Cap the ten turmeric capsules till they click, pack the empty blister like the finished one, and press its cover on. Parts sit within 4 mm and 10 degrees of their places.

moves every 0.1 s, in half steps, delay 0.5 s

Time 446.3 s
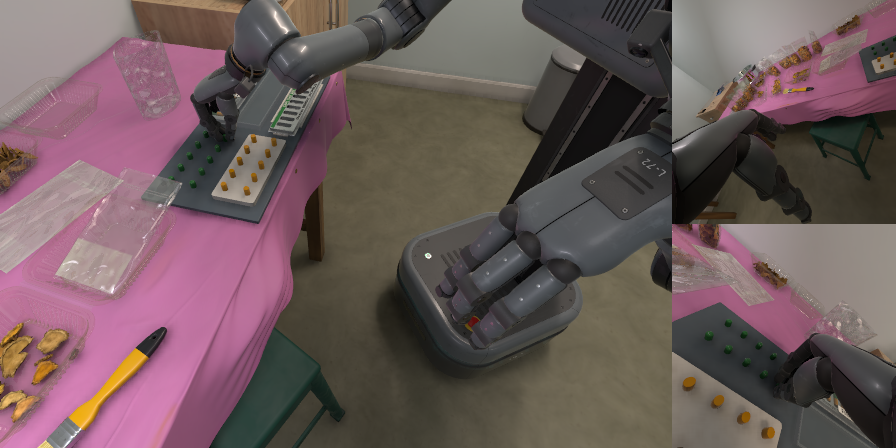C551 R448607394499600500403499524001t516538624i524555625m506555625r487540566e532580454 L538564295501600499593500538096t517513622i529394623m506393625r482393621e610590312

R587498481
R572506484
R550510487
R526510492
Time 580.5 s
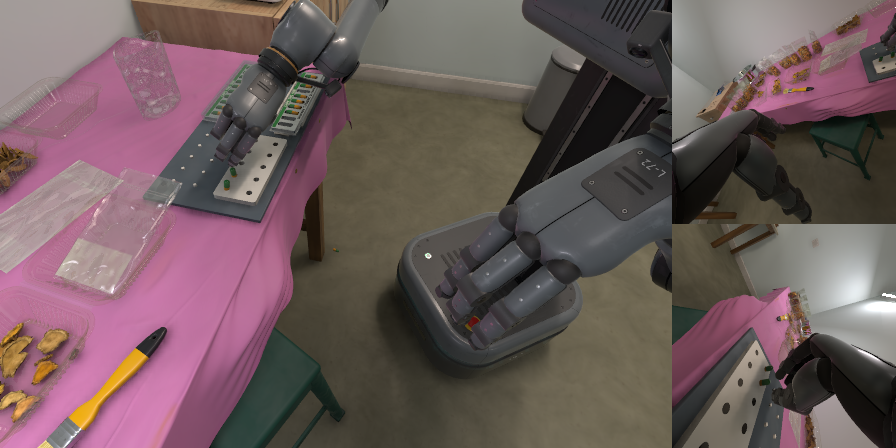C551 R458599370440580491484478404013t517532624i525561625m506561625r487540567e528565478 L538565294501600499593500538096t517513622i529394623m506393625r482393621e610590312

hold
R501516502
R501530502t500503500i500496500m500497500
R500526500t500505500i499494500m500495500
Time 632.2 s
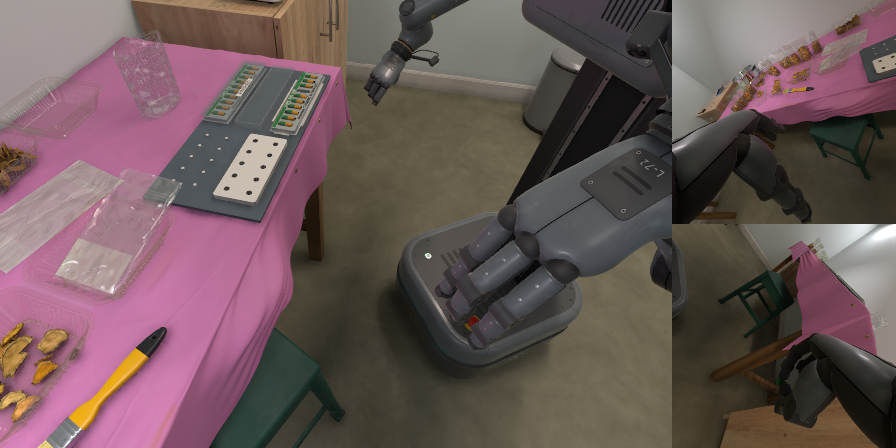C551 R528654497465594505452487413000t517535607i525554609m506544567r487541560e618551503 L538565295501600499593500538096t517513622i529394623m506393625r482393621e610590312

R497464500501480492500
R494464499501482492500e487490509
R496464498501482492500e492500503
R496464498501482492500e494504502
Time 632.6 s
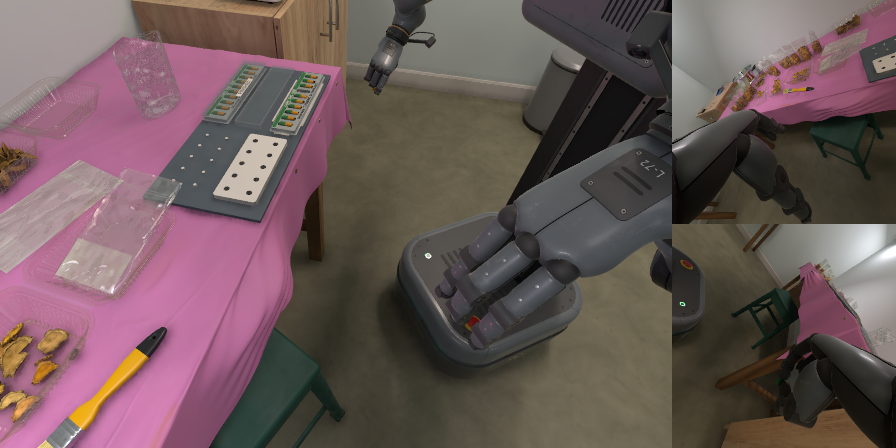C551 R528646497470595500465489407000t517535607i525554609m506544567r487541560e614545507 L538565295501600499593500538096t517513622i529394623m506393625r482393621e610590312

R494464499501480492500e493508500
R493466497501480492500e490512500
R493466497503482490500e490512500
R494466495504482492500e490514500
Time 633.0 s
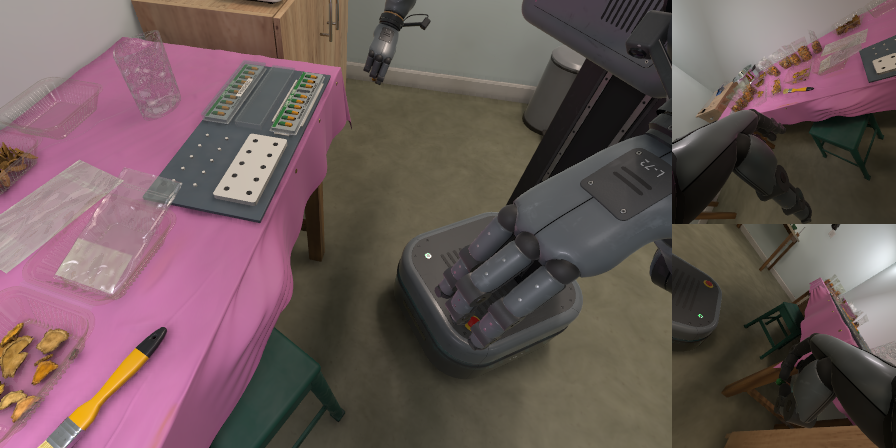C551 R527638497476597497478492403000t517535607i525554609m506544567r487541560e611542510 L538565295501600499593500538096t517513622i529394623m506393625r482393621e610590312

R494464495504480492500e488514501
R494466495504480492500e486516500
R493468493503482493500e484518499
R491468494503482493500e483522497
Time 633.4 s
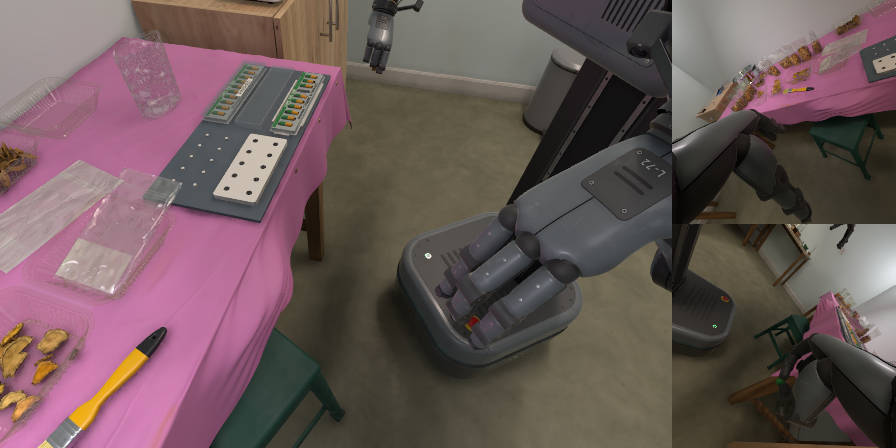C551 R526630497482598495492494401000t517535607i525554609m506544567r487541560e610544510 L538565295501600499593500538096t517513622i529394623m506393625r482393621e610590312

R491468494504482492500e480518499
R491468491505480494500e477506506
R490470490504480495500e476492512
R490470490504482495500
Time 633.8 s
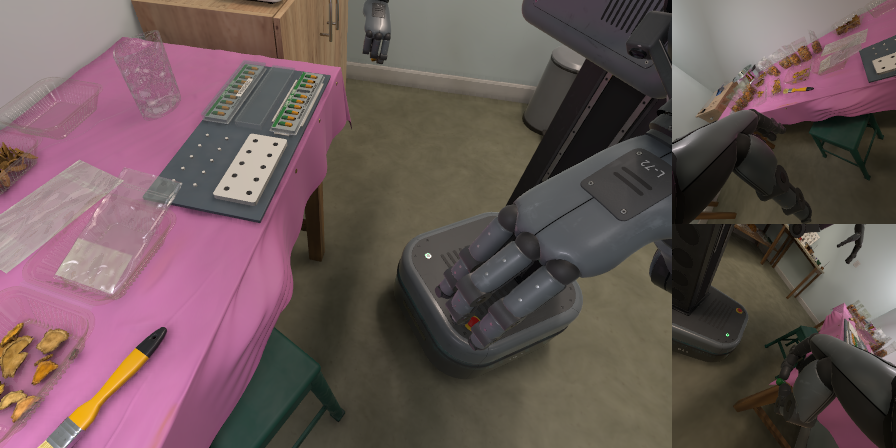C551 R525623496488599496506497400000t517535607i525554609m506544567r487541560e607547510 L538565295501600499593500538096t517513622i529394623m506393625r482393621e610590312

R489468488504480495500
R483460483504472495500
R478450476504466495500
R474450470503462498500e442470518
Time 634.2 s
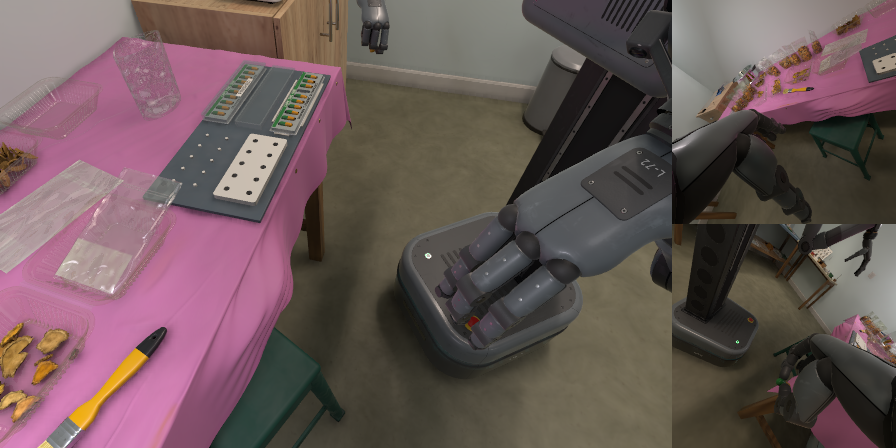C551 R524616494493600498520499402000t517535607i525554609m506544567r487541560e602549511 L538565295501600499593500538096t517513622i529394623m506393625r482393621e610590312

R470456465502462499500e438466516
R468464461500462500500e434476510
R465470461500462500500e430480505
R466478458499462498500
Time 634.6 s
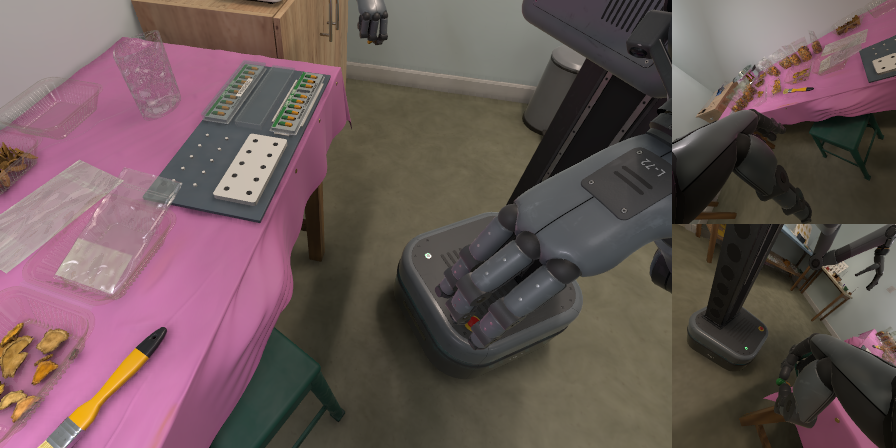C551 R521608491497600500538501407000t517535607i525554609m506544567r487541560e594545514 L538565295500600499593500538096t517513622i529394623m506393625r482393621e610590312

R463484455500462500500
R465488454500462500500e424456497
R467492452500462500500e418444491
R468494454500464500500
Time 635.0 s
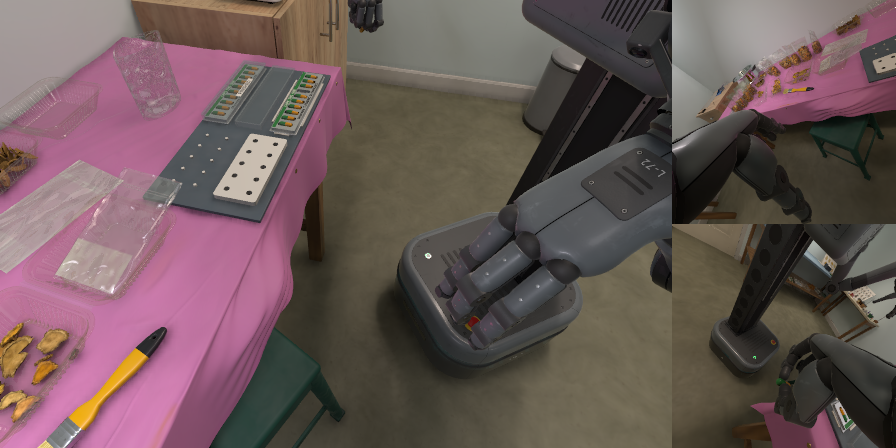C551 R514599483497600501563502422000t517535607i525554609m506544567r487541560e580539517 L538565294501600499593500538096t517513622i529394623m506393625r482393621e610590312

R469496456501462502500
R470498457504462502500
R473500458506464501500e441504475
R478500464506470501500t502503499i500497498e453504479
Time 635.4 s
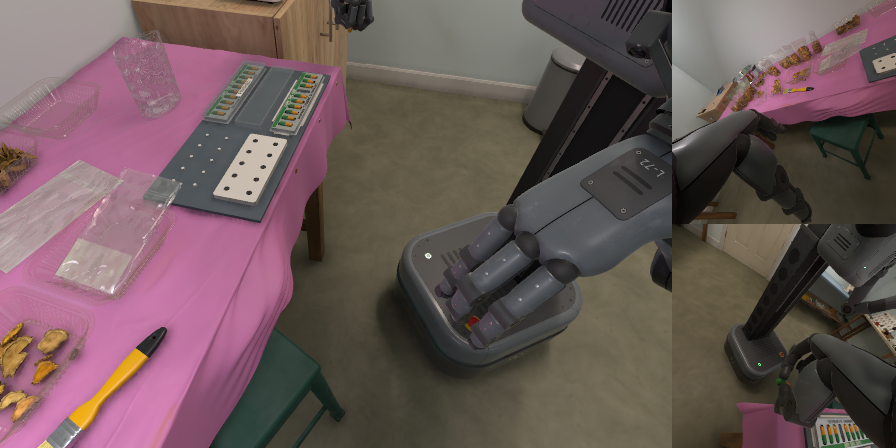C551 R506596474498600500582502443000t517535607i525554609m506544567r487541560e562531516 L538565295501600499593500538096t517513622i529394623m506393625r482393621e610590312

R483500473504478502500e466506482
R487500478504480502500e472506485
R488500479504480502500e471502483
R490500478505482504500t501502499i500497499e475498486
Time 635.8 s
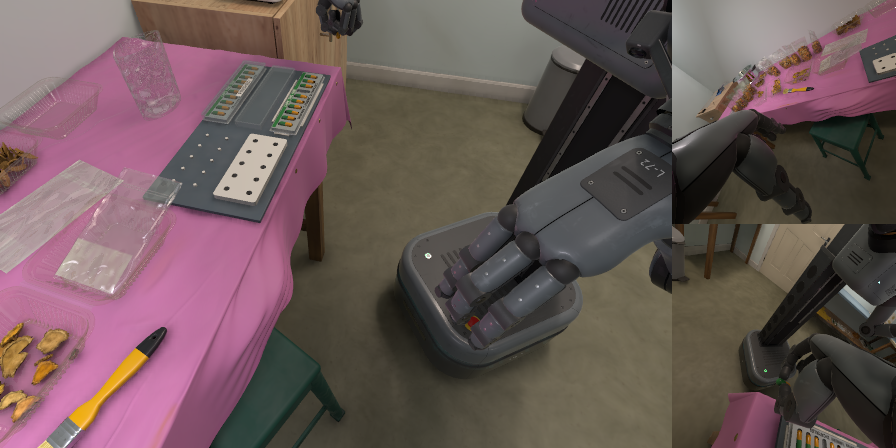C551 R500595464497600502595503469000t517535607i525554609m506544567r487541560e548529511 L538565295501600499593500538096t517513622i529394623m506393625r482393621e610590312

R491500480507482503500m500500501r500500501e474498484
R491500480507482503500e473500482
R488500479507482503500e473498482
R491502480505482504500t500502499m500500501e476498483
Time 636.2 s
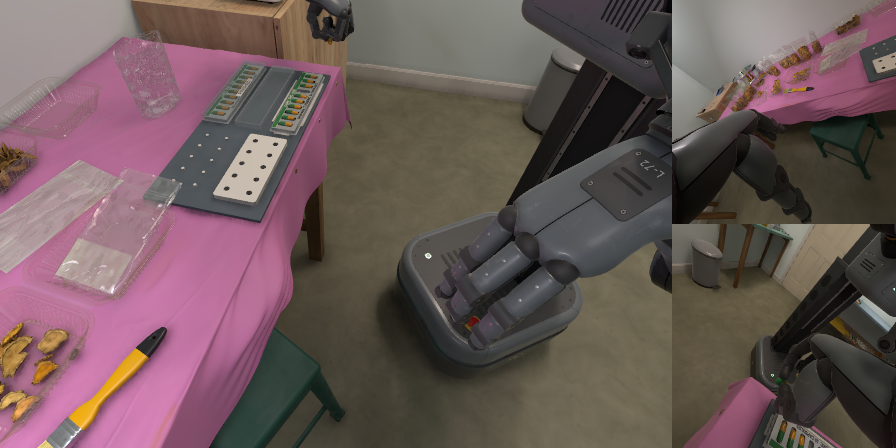C551 R496595459496600505599505487000t518534608i525555609m506544567r487541560e541530507 L538565295501600499593500538096t517513622i529394623m506393625r482393621e610590312

R491500480506480505500e480500485
R492500481506480505500e479498483
R492502481508482504500e479496483
R492502481506482505500e477492482
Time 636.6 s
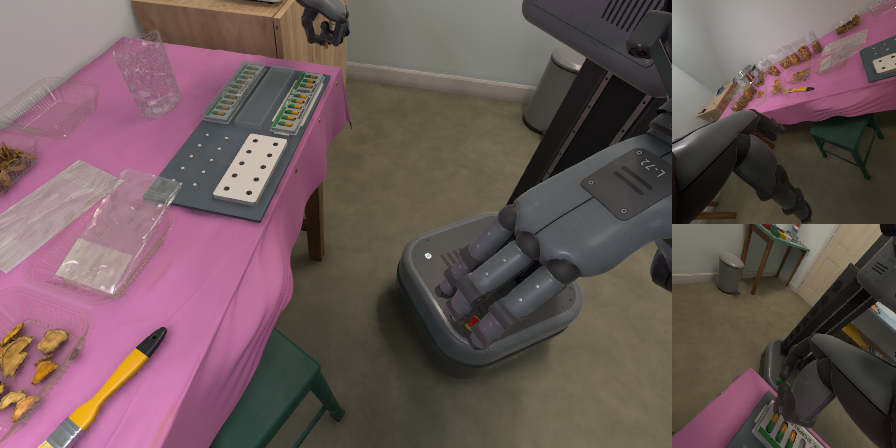C551 R494596454493599509600507501000t518534608i525554609m506544568r487541560e535530503 L538565295501600499593500538096t517513622i529394623m506393625r482393621e610590312

R492502481506480505500e477490482
R492502481506482505500e482496485
R492502481506482505500e480492482
R493504483505480507500e483492483
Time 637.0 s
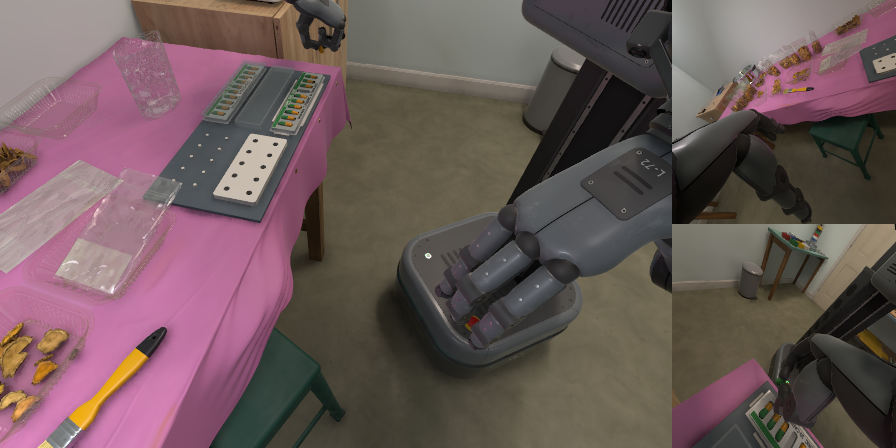C551 R491596450488598513598510516000t518534607i525554609m506544568r487541561e530530499 L538565294501600499593500538096t517513622i529394623m506393625r482393621e610590312

R493504483505480507500e485492486 Le503500500
R494506485505482507500e484492484
R494506485506482505500e486496488
R494504485505480507500e487498485
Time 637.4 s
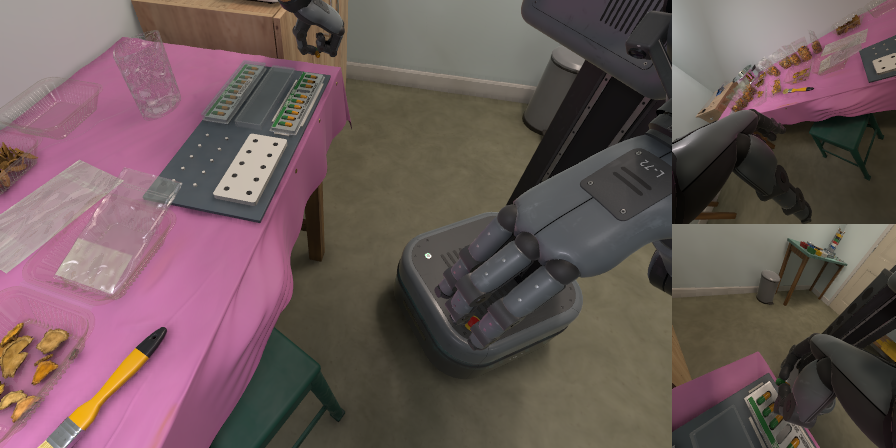C551 R489596446482597516595512530000t518534607i525554609m506544568r487541561e525528496 L538564294501600499593500538096t517513622i529394623m506393625r482393621e609590312

R495506486505482507500e488496486
R494506487505482507500e490498490
R495508486505480507500
R496508488502480506500
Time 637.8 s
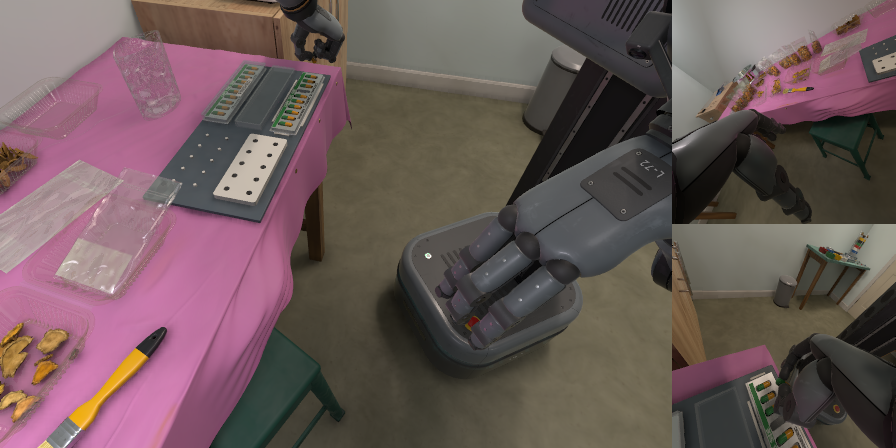C551 R488597443476596516589515544000t518534607i525554609m506544568r487541561e522527492 L538565295501600499593500538096t517513622i529394623m506393625r482393621e610590312

R496508491502482506500
R496506491503482505500
R496508488503480505500
R496512488503472508500
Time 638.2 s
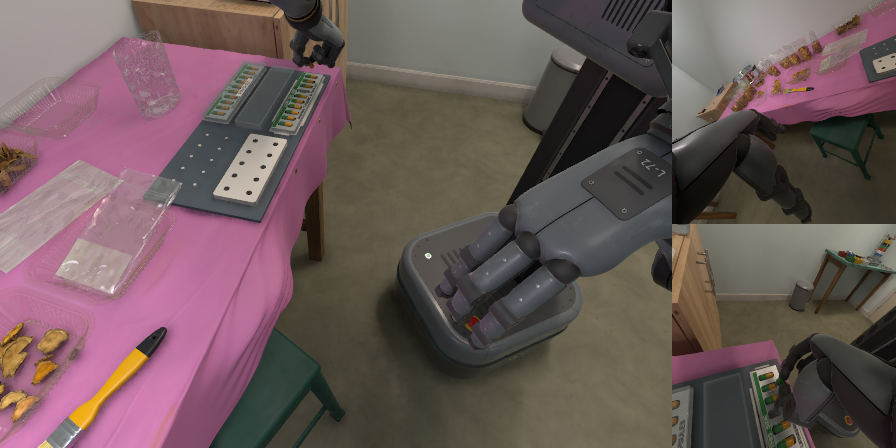C551 R486599440469594516581517557000t518534607i525554609m506544568r487541561e520527490 L538565295501600499593500538096t517513622i529394623m506393625r482393621e610590312

R496514488503466508500
R496512491502466506500
R495508493501470504500
R499506496500478503500
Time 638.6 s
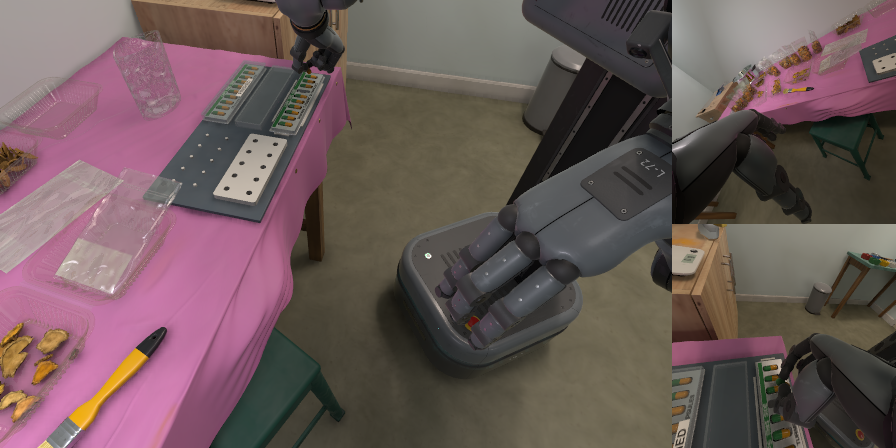C551 R485600437463592513571519568000t518534607i525554609m506544568r487541561e519529489 L538565295501600499593500538096t517513622i529394623m506393625r482393621e610590312

R499502498498486501500
R500502500500492500500
hold
hold
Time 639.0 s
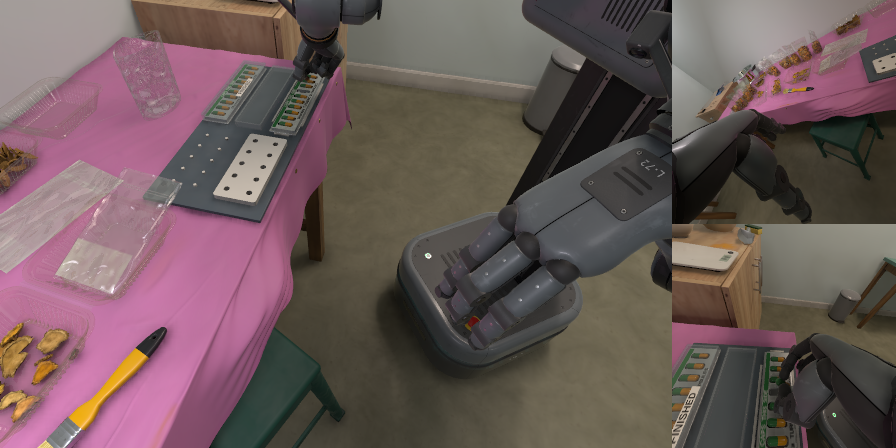C551 R484603435457590505552520583000t518534607i525554609m506544568r487541561e520530489 L538565294501600499593500538096t517513622i529394623m506393625r482393621e610590312

hold
R498510501506502498500
R498518504512502496500e484510477
R498522501510502498500e485502481
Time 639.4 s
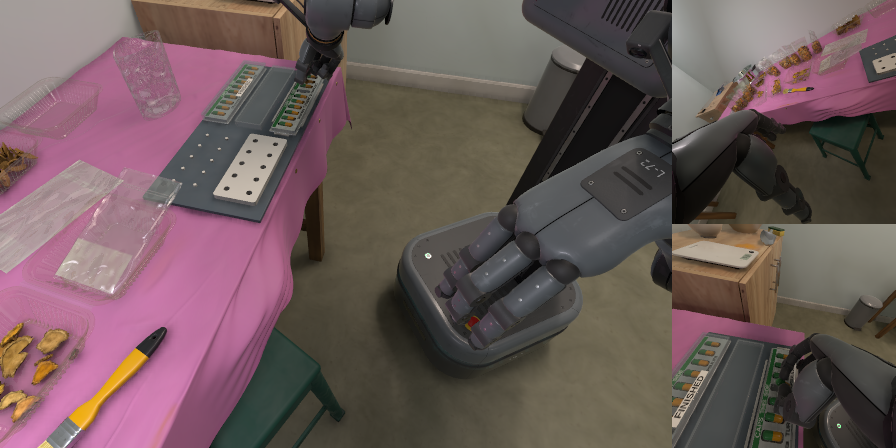C551 R483604434456590500543521588000t518534607i525554609m506544568r487541561e520529490 L538565295501600499593500538096t517513622i529394623m506393625r482393621e610590312

R500520500e489496488
R500516500
R500510500
R500506500
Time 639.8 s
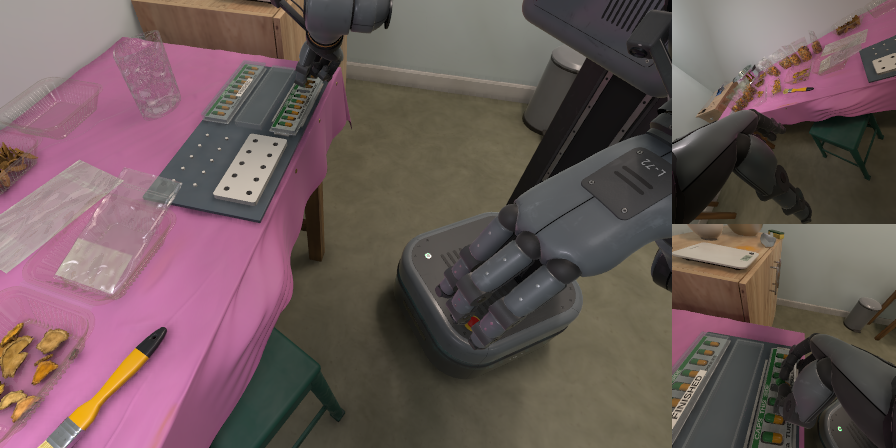C551 R483606435457590505544516588000t518534607i525554609m506544568r487541561e519531488 L538565295501600499593500538096t517513622i529394623m506393625r482393621e610590312

hold
hold
Ri500498499
Rt500501500i500499500
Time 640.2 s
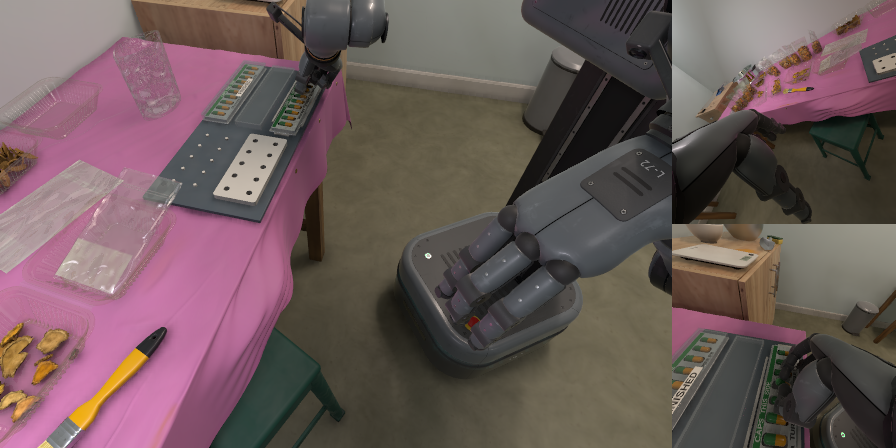C551 R483609435457590507545515588000t518534607i525554609m506544568r487541561e517531486 L538565294500600499593500538096t517513622i529394623m506393625r482393621e609590312

Rt500499500i500501500
Rt500498500
Rt500497500i500502500
Rt500497500i500503500
Rt500499500i500505500m500500503r500499503
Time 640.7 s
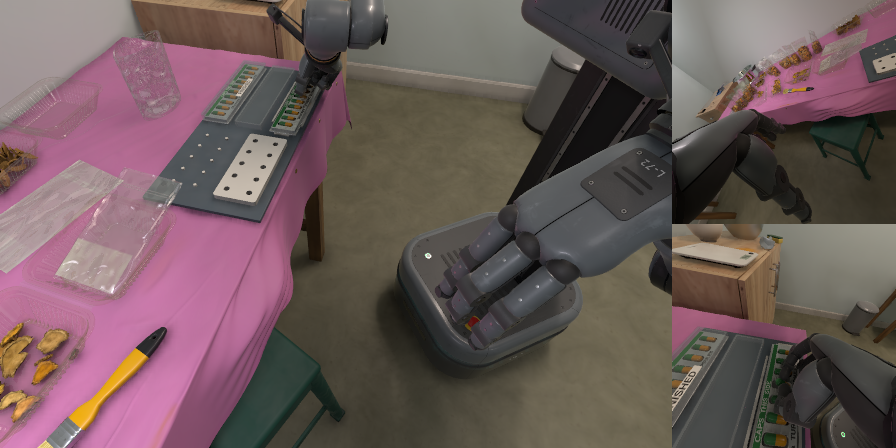C551 R483610435458590507545515588000t517534607i525554609m506544568r487541561e517531486 L538565294501600499593500538096t517513622i529394623m506393625r482393621e609590312

Rt500501500m500500505r500499504
Rt500501500m500500505r500499505
hold
Rm500500502
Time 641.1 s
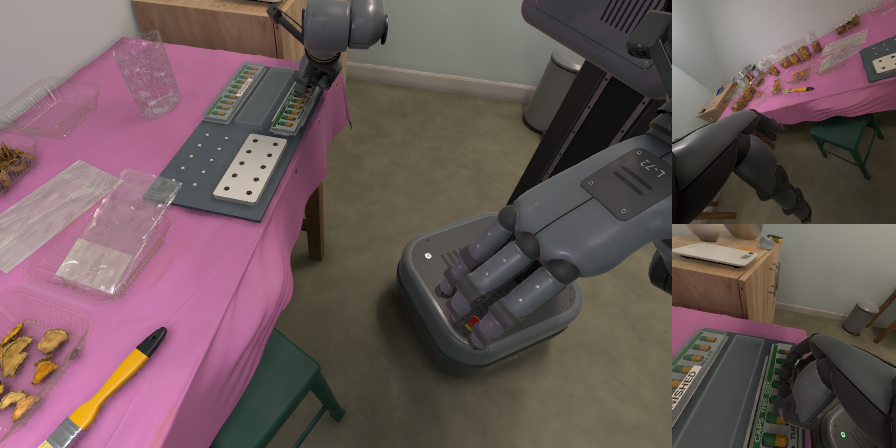C551 R483610435458590507545515588002t517532608i525556609m506544568r487541561e517531486 L538565294501600499593500538096t517513622i529394623m506393625r482393621e609590312

Rm500500501
hold
R500498500
R500494500
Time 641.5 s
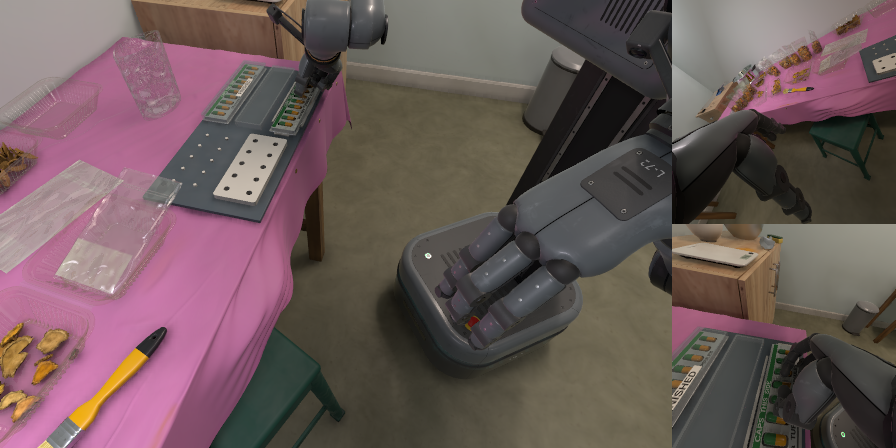C551 R483610435458590507545515588003t517532608i525560609m506544574r487540566e517531486 L538565294501600499593500538096t517513622i529394623m506393625r482393621e609590312

R500488500
R503482500
R501476502r500500501
R501474502
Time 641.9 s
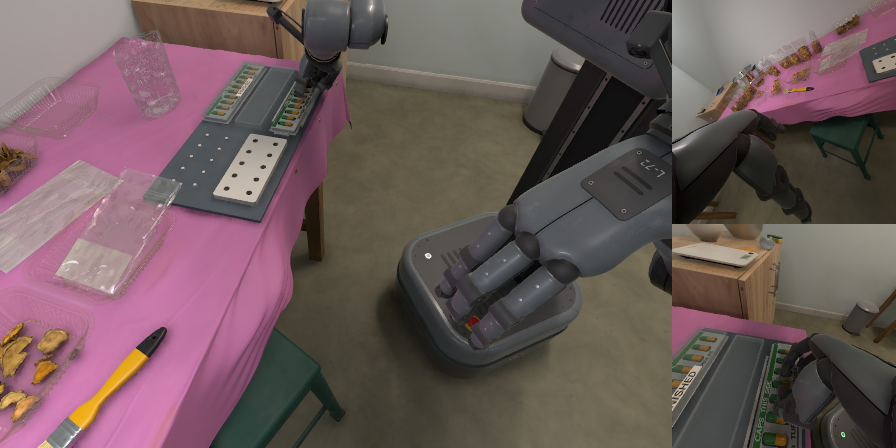C551 R483609435458590507545515588003t517532608i525560609m506544574r487540566e517531486 L538565294501600499593500538096t517513622i529394623m506393625r482393621e609590312

R500480500
R499488498
hold
R500498500
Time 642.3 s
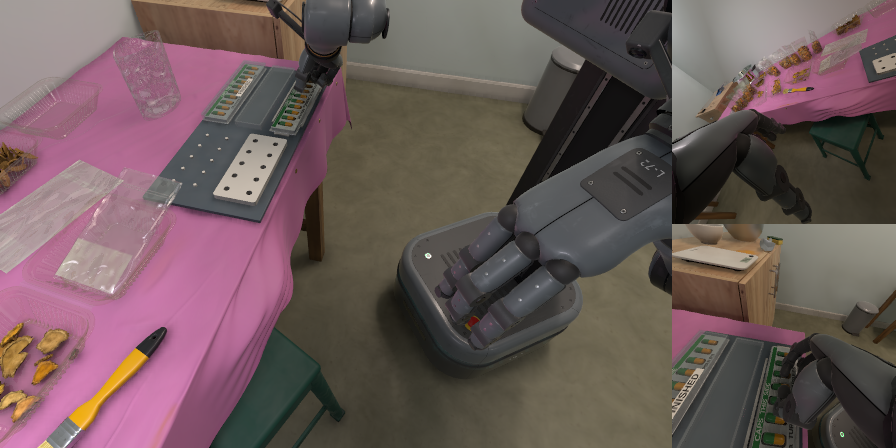C551 R483606435457590506545515588003t517532608i525560609m506544574r487540566e517529487 L538565294501600499593500538096t517513622i529394623m506393625r482393621e609590312

hold
hold
R500498500500508500500t500498500i500503500e494494492
R499494498500520500500t500494500i501507500e489484488
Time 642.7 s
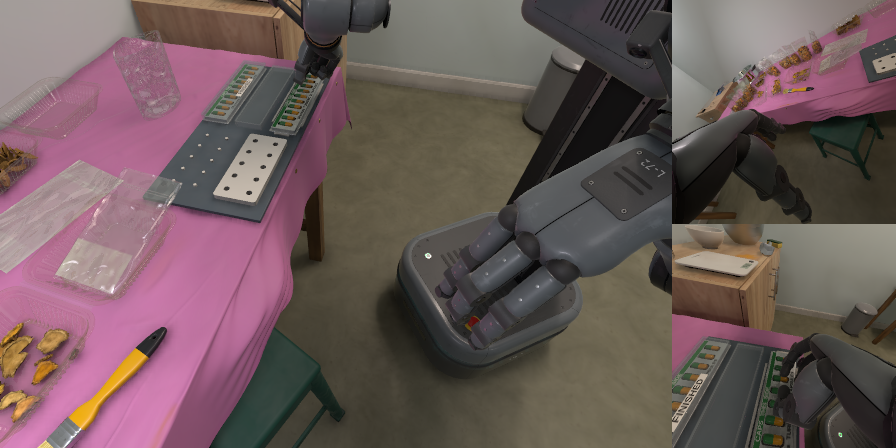C551 R483603435458590507545515588003t517532608i525560609m506544574r487540567e518528487 L538565294501600499593500538096t517513622i529394623m506393625r482393621e609590312

R498486494498532497500t500494500e486480483
R497476492497542492500e485476479 Le503498500
R493466493495550489500e485474479
R492464496492556486500e487466482 Le506496501
R490476497489560484500e490478485
R488488496487556485500e495490493 Le497502500
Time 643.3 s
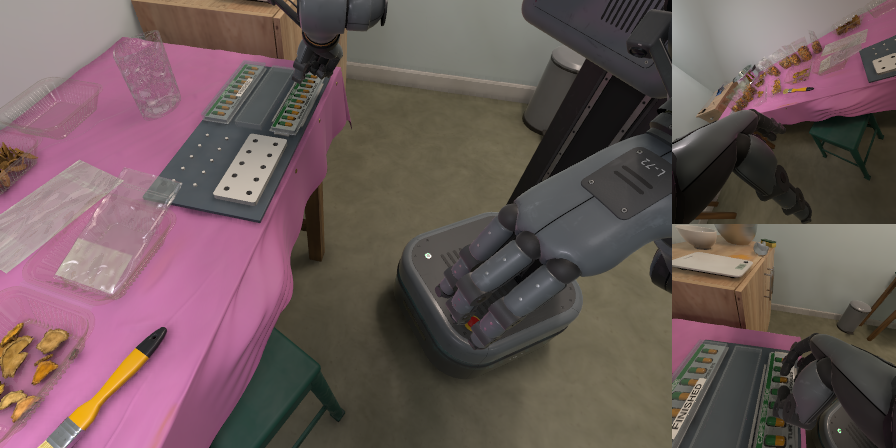C551 R483602435459590511553515583009t517529607i526565609m506544574r487540567e516525485 L538565295501600499593500538096t517513622i529394623m506393625r482393621e609590311

R492496499490534490500
R497498500497512495500
hold
hold
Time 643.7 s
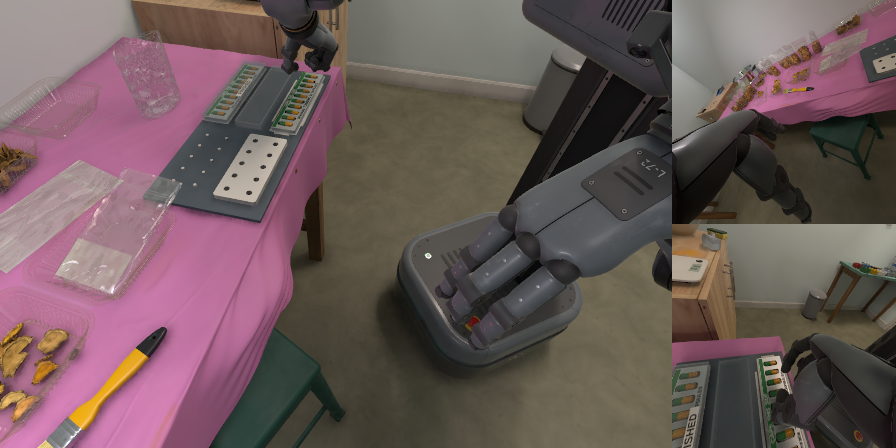C551 R482595434472594520582512556013t517526607i526567609m506544574r487540567e513519481 L538565295501600499593500538096t517513622i529394623m506393625r482393621e611589312

hold
Rt500497504i500504505
Rt499487512i501516514
Rt499473515i502529515
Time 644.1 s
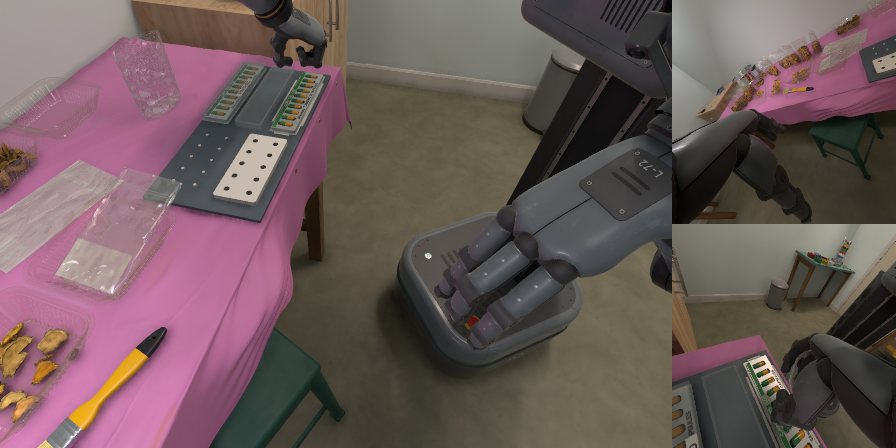C551 R481594433483597520593509536013t517526607i526567609m506544574r487540567e513519480 L538565295501600499593500538096t517513622i529394623m506393625r482393621e610590312

Rt500467510i503529508
Ri502521500
hold
Rt500495499
